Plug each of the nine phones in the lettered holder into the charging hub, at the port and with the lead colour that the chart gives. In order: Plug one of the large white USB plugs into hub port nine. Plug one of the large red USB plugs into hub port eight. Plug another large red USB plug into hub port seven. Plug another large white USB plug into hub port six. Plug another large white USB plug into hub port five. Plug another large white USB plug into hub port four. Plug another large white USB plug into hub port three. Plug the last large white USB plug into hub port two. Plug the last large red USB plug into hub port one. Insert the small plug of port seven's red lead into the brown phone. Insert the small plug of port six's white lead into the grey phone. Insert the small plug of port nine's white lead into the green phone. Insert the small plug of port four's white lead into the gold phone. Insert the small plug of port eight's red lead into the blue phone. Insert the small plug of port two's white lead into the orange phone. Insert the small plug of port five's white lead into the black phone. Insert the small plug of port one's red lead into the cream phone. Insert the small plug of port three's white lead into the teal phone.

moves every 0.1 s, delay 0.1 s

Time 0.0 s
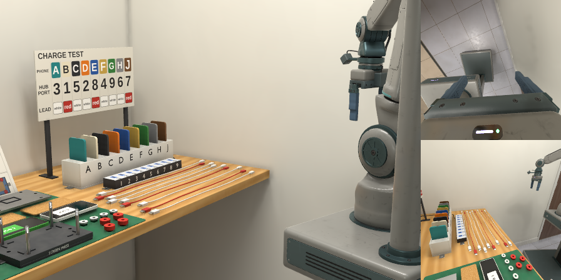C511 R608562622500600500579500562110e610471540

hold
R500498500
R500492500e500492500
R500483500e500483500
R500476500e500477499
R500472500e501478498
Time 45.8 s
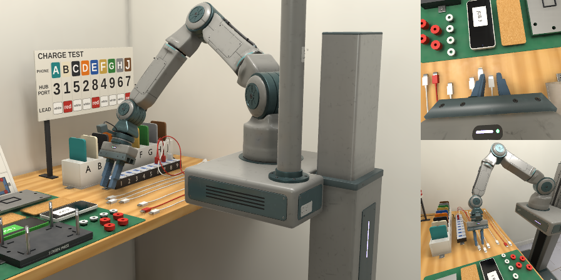C511 R426617646472589463420500560025e498498671

hold
hold
hold
hold
hold
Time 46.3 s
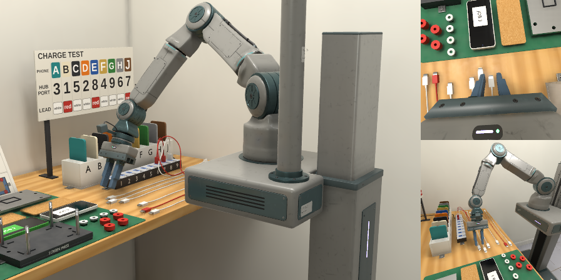C511 R426617646472589463420500560025e498498671

R502503502495500503500
R504506505490500507500
R507510509485500511500
R508511510483500513500
R506511507485500512500
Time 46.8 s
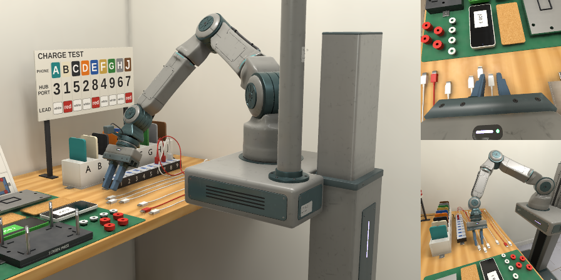C511 R427619647467583455420501559025e507508681

R502510504489500509500
R499509499
R498508496
R498505496
R499503498
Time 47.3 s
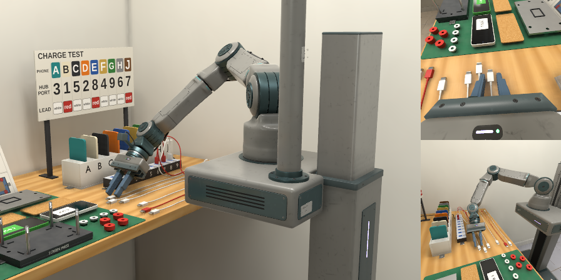C511 R429624649456567440419500559025e519527690

hold
R500500500500500500475
hold
hold
R500500501
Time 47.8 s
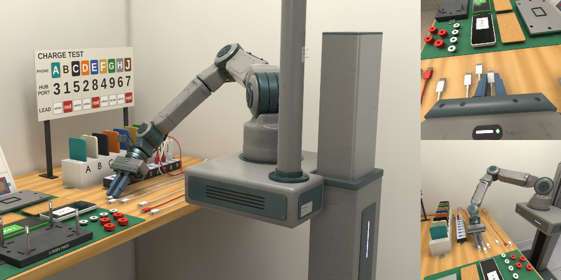C511 R428625648456567440419500559015e519528690

hold
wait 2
R500496500
R500491500500500499500
R500483502501500497500
R500476504503500494500
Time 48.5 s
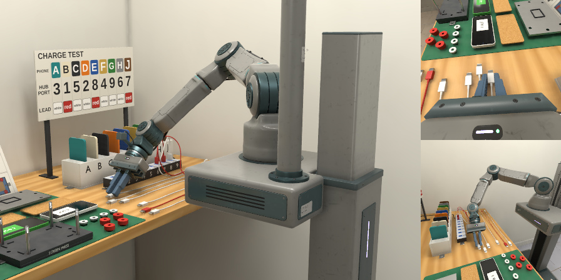C511 R428624649456567440419500559015e519526690

R500470507505501488500
R500467509507502482500
R500467513509504478500
R500468515511506475500
R500468519512508474500
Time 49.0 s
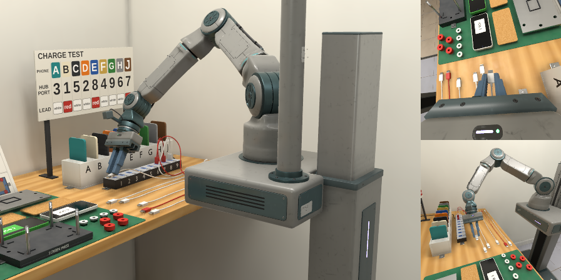C511 R428609653472581449423513563015e509502678

R501469523513510474500
R505471529514512475500
R508474534516513477500
R512480540519513479500
R516487545521511481500
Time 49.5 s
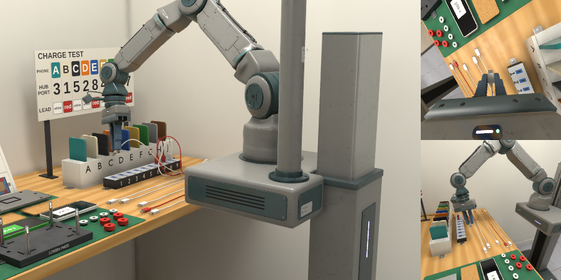C511 R430594666504596472446526580015e493485658

R520494550523506483500
R523500553524501485500
R523506552523494487500
R522511550522487488500
R520516544519480488500
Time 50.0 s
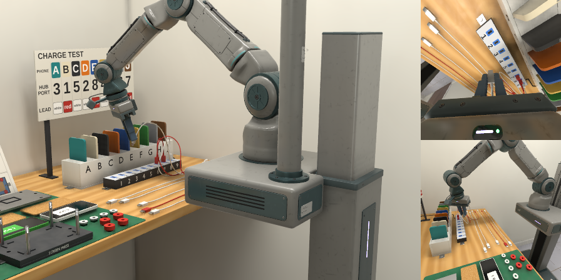C511 R441591694532594513455502589015e484484649

R516520537516476487500
R513525529513475486500
R510529522510477486500
R508531515507481488500
R505528510505486491500
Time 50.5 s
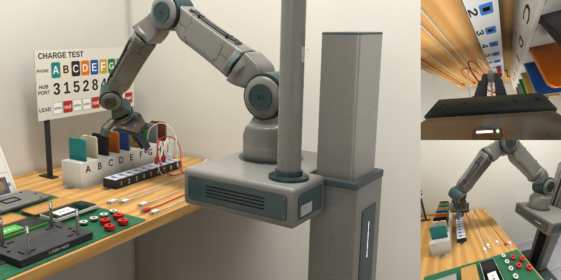C511 R448602709539578548424497565015e475491645

R503521506503492495500
R502514503
R502507501
hold
hold
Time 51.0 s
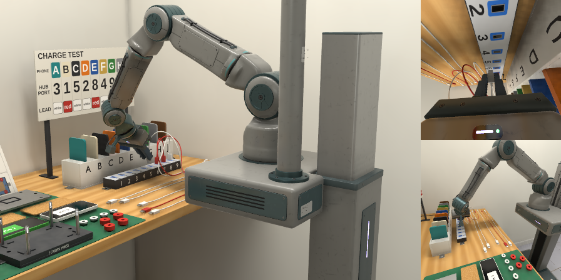C511 R449610712539574555418500557015e470498645

R500500500
hold
hold
hold
hold
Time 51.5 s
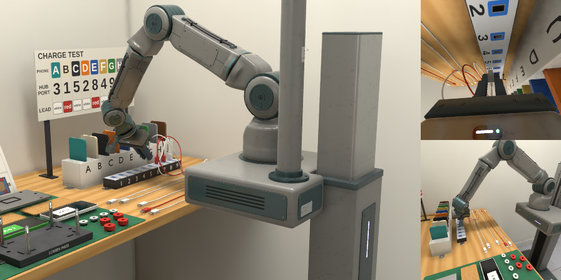C511 R449610712539574555418500557015e470498645

hold
hold
R500502506
R500503512
R501505518500500499500
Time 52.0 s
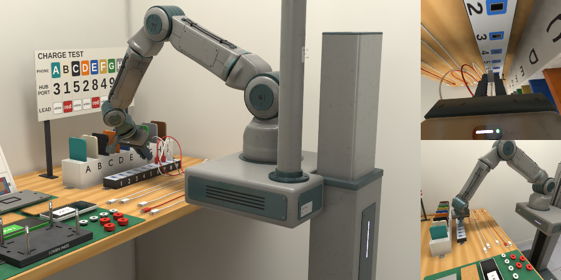C511 R449611713539574555418500557015e470498645

R500505519
R501507514
R500507508
R500506503
R500506500
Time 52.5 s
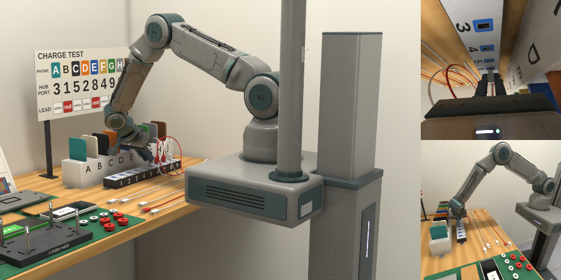C511 R449614720539574555418501557015e470504649

R500508500
R500509500
R500511500
R500512500
hold
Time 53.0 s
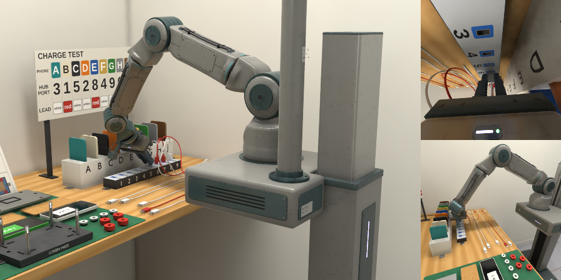C511 R450617720539573556418501557015e469506649

R500507500
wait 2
R500504500
R500501500
R500500500
R500500500499500501510
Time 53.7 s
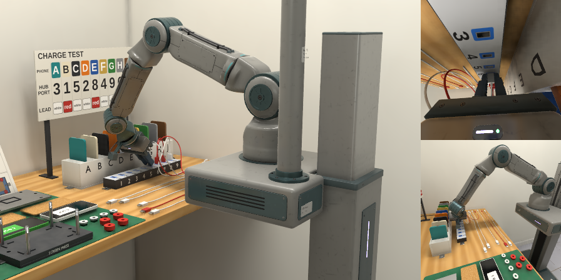C511 R450617720539573555418501557015e468506650

R500500500500500500500
hold
hold
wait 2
R499497497
R498493494499500500500
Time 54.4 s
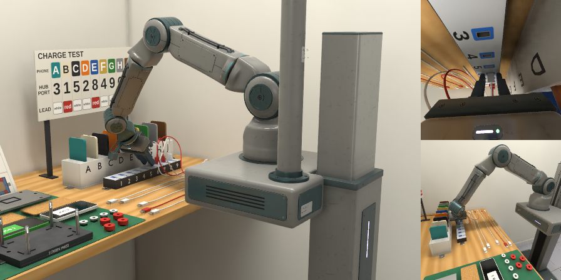C511 R449617720539574555418501557025e469506650

R496488487497500501500
R495484481493501501500
R497481472487503502500
R498481466481504503500
R501485461476505504500
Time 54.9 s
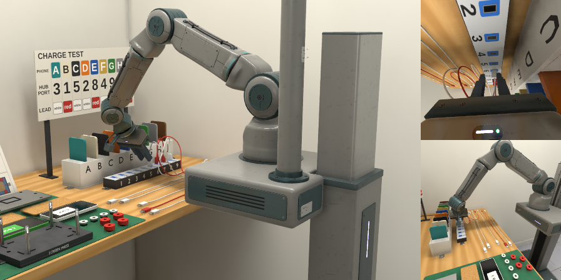C511 R447611712539579547419505558025e472499649

R501489457473505506500e532483521
R497493453472505509500
R494495451473504511500
R489497450475503515500
R485498450477503518500
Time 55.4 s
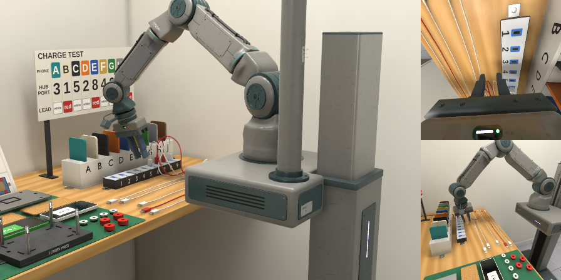C511 R446605689529595505422521558025e487490657

R483499452480504521500
R482499455482504523500
R482500458485504524500
R483500460487503523500
R483502459490503518500
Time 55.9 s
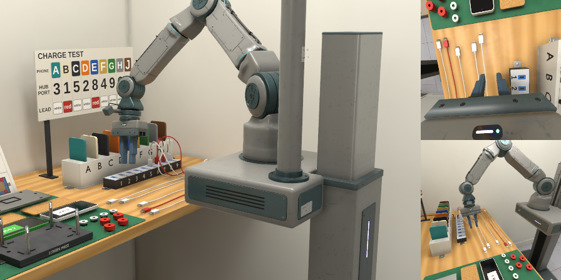C511 R439605667497597474419513557025e503487666

R483505458493502513500
R485513458495501508500
R488519461
R491523467
R494523475
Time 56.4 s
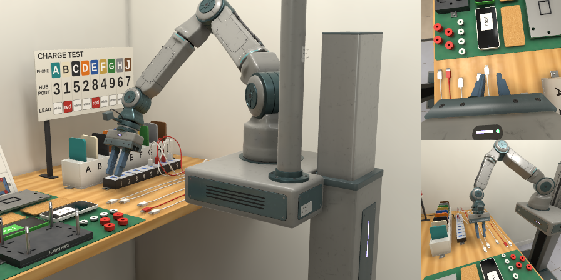C511 R430609644473588462419500558025e504492671

R497518485
R499511494
R500505498
hold
hold
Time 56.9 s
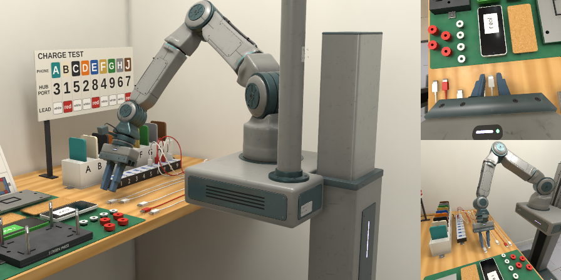C511 R428617637473588462419500558025e497497670

hold
R500500500
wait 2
R502503503496500503496
R504506505491500507500
R506510509485500510500
R506511510482500513500
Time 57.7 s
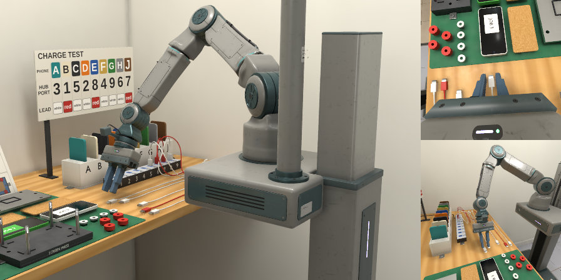C511 R428618637471586459419500558021e502502676

R504511507484500512500
R502510504489500508500
R499509499495500504500
R498508497
R498505497
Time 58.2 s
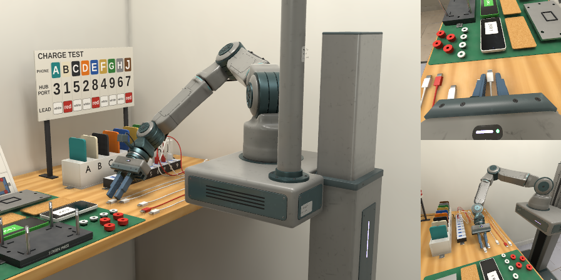C511 R430623641458568440419501558021e520527690

R499503498
hold
R500501500500500500479
hold
hold
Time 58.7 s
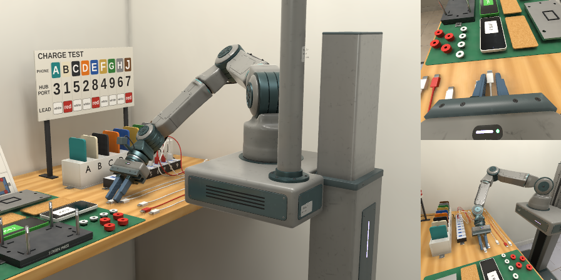C511 R430625640457567440419500558016e519529690

hold
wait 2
R500497500
R500492501500500499500
R500483502502500497500
R499475504503500493500
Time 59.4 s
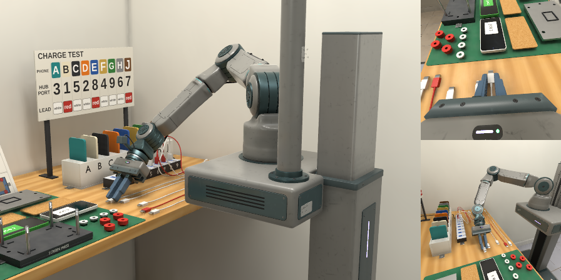C511 R430624640457567440419500558015e520528690

R498470508506501488500
R497468511508502482500
R497468514509504478500
R497468516511506475500
R497469521512508474500
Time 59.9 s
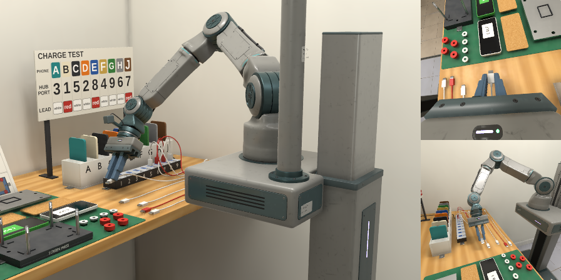C511 R429611644471580447421511561015e508501678

R498469524513510474500
R500472529515512475500
R502474534517513477500
R506479541520513479500
R511485547522511481500
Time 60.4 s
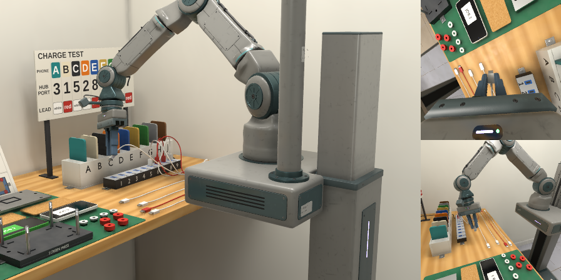C511 R429594658506596473445526580015e492484656

R515493551523507483500
R518500554524501486500
R519506554523494488500
R519511551522487488500
R517516545519481488500
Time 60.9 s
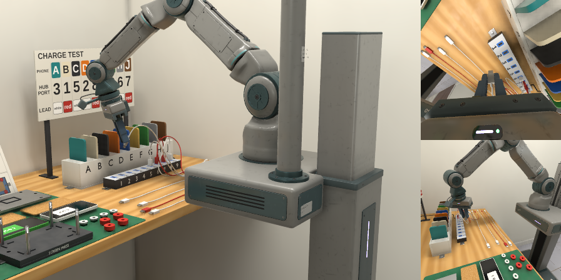C511 R435590681529596506458507590015e483484647

R514521538516477487500
R512526529513476486500
R509530522510477486500
R507531515507481488500
R506529510504486491500
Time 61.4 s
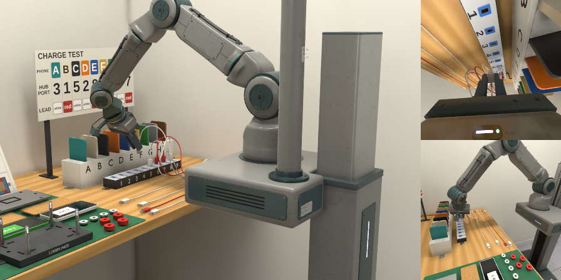C511 R442601701539579546427497568015e473492643

R504522506502492495500
R502514503
R501507501
hold
hold
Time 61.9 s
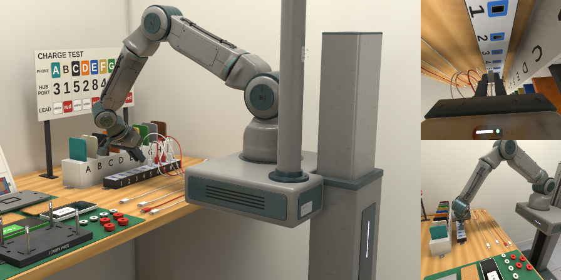C511 R444610704539574555418501558015e468499643

hold
hold
hold
hold
hold
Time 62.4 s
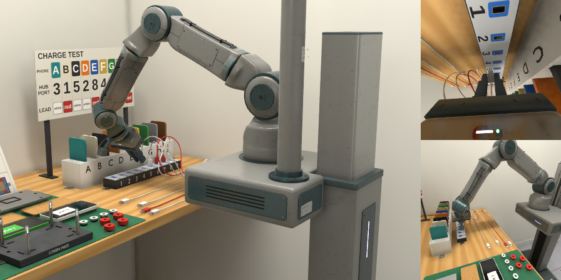C511 R444610704539574555418501558015e468499643

hold
hold
hold
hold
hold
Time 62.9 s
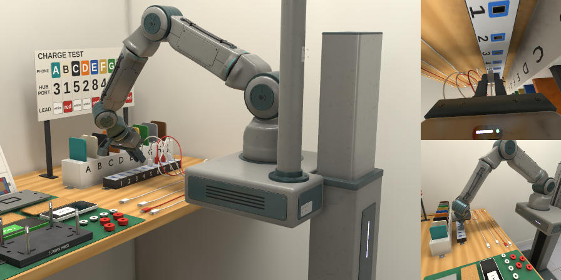C511 R444610704539574555418501558015e468499643

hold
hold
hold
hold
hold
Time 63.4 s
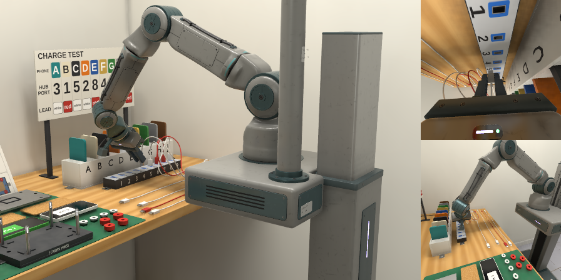C511 R444610704539574555418501558015e468499643

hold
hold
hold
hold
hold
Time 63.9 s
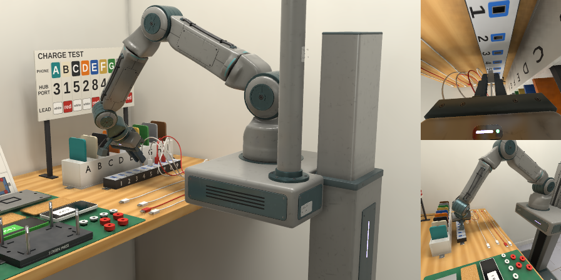C511 R444610704539574555418501558015e468499643

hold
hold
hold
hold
R500501506
R500503513
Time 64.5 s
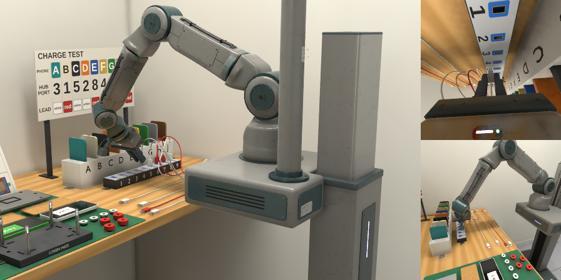C511 R444610704539574555418501558015e468499643

R501505518
R501505519
R500506514
R500507508
R500507503501499500500
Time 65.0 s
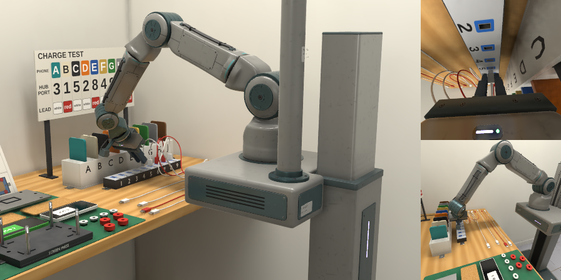C511 R444613712539574554418501558015e469503647

R500507501
R500508500
R500509500
R500511500
R500512500
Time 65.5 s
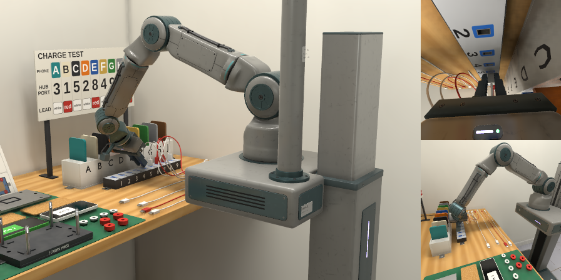C511 R444616713539573556418500557015e467505647

R500511500
hold
hold
R500504500
R500500500
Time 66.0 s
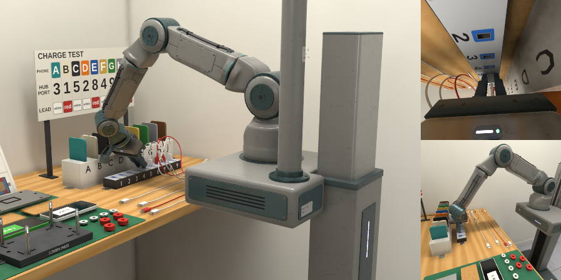C511 R444617713539573556418500557015e466507647

hold
R500500500499500501510
hold
hold
hold
hold
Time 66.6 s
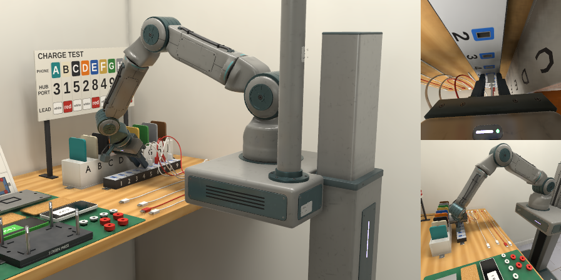C511 R444617713539574555418500557025e467506648

hold
R499496497
R498492493499500500500
R496486485496501500500e507487500
R496482477492502501500
R500479468486503502500
R503480460480504503500
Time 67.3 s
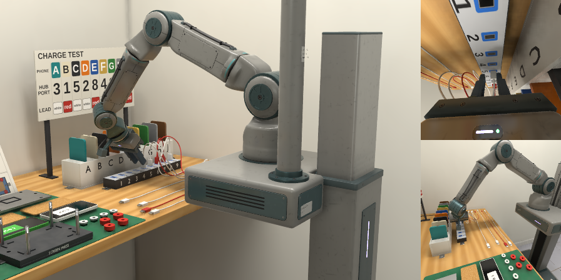C511 R443612707539577550419503558025e470501647

R505484453475505504500
R505490448473505506500
R502494444473505509500
R498497441474504513500
R493499440476504516500
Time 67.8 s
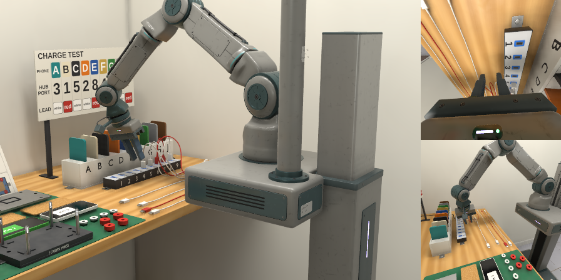C511 R445605682533594512422520559025e483488652

R491501441479504519500
R489503445481504522500
R489507450483504523500
R490512456485504523500
R491517461487503522500
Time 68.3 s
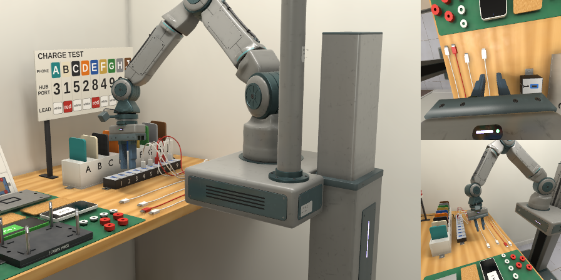C511 R440606653499597477419513558025e498483660

R493520470490503518500
R495521478492502513500
R498518486
R500513492498500503500
R500507496
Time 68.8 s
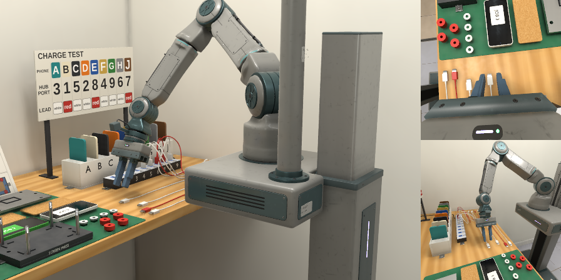C511 R437615639473589462420501559025e505494672

hold
hold
hold
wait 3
R502503502496500503500
R504506505491500506500
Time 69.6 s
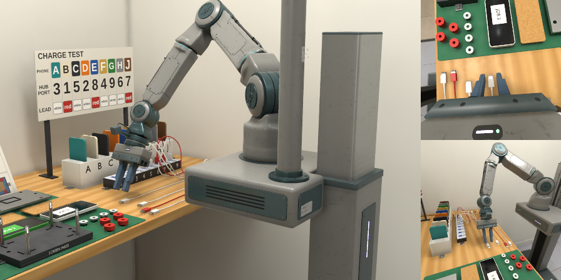C511 R437617638472588462419500559025e505496673

R507510509485499510500
R508511510482499513500
R506511507484499512500
R503510503489499509500
R499509498
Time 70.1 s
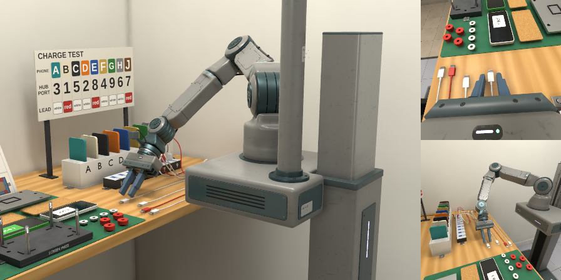C511 R440622642458569441419500558025e527522690

R498508496
R498505497
R499503498
hold
R500501500500500500475
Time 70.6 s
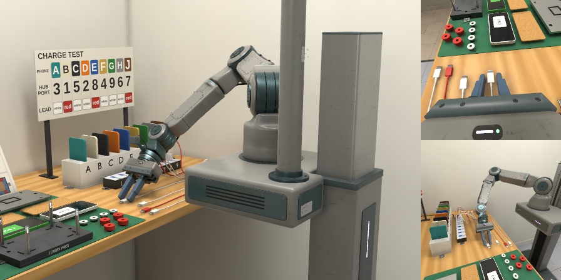C511 R439625641457567439418500558025e529529692

hold
R500500501
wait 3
R500497500
R500492501
R499483502502501498500
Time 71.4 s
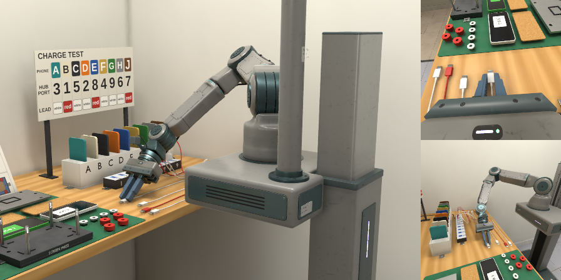C511 R439625641457567439418500558015e529529692

R497476504504502495500
R495471508507503491500
R494469512510505487500
R492468516512508483500
R490468518514511480500
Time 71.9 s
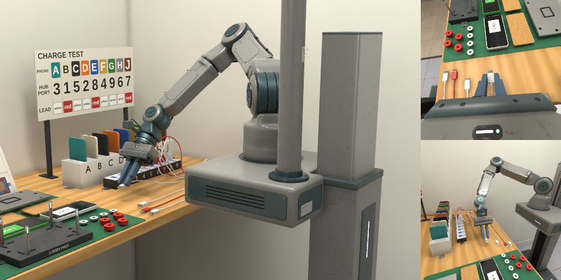C511 R438613644463577448422504562015e523508685

R489469521516514479500
R490470523517516480500
R492472527517517481500
R493475531518517482500
R495480536519514483500
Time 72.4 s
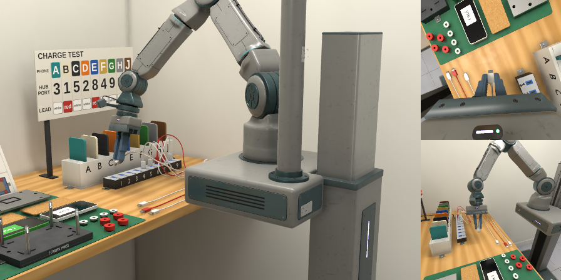C511 R433597656485596479442509581015e503478658

R498485539520511484500
R503492543521507485500
R506498545522502485500
R508505544521495483500
R509511542519489482500
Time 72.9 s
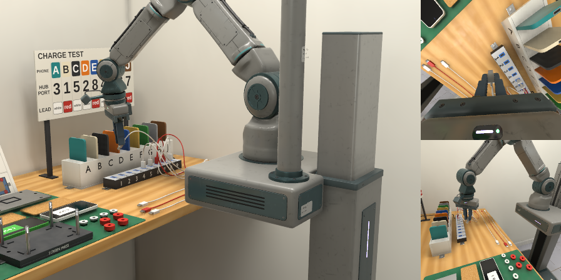C511 R433590676510598514457492590015e488475642

R509517536516484481500
R509521531513481479500
R509526524510479478500
R508530518507480479500
R507531512505483483500
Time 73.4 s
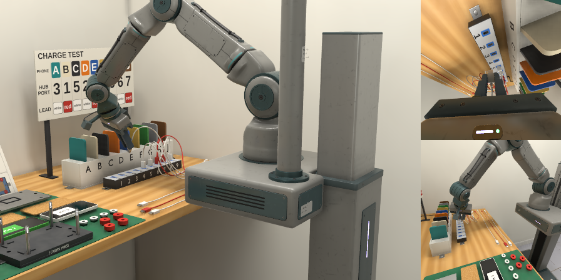C511 R436596692531585542434487574015e474487639

R505528508503488487500
R503520505501493493500
R503513503
hold
hold
